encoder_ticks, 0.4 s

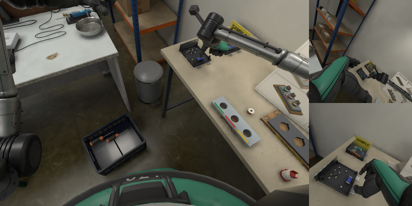R joints 60 47 -67 90 27 -88 114, 588 -311 72, 23 6 -97, 36 -93 2, 21, tips 15 22 124, 15 72 125, 7 43 74, -10 40 66, -22 39 60. L joints 37 13 -5 106 68 -80 47, 517 42 337, -20 -91 -36, -98 19 7, 96, tips 15 12 123, 21 -106 124, 4 -106 125, -13 -107 122, -28 -104 102. Torso joints 285. Base. Camera 106 -10 523, 50 -8 -86, -14 -99 1
2728,2578,1289,3067,2350,1047,3350,21,15,22,124,15,72,125,7,43,74,-10,40,66,-22,39,60,2472,2200,1992,3257,2827,1136,2587,96,15,12,123,21,-106,124,4,-106,125,-13,-107,122,-28,-104,102,285,0,0,2048

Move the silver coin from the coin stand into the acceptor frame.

2692,2697,1286,3246,2356,1145,3357,21,15,21,124,15,73,125,7,43,74,-10,41,66,-21,39,59,2473,2201,1992,3257,2827,1135,2588,96,15,12,123,21,-106,124,4,-106,125,-13,-107,122,-28,-104,102,284,0,0,2048
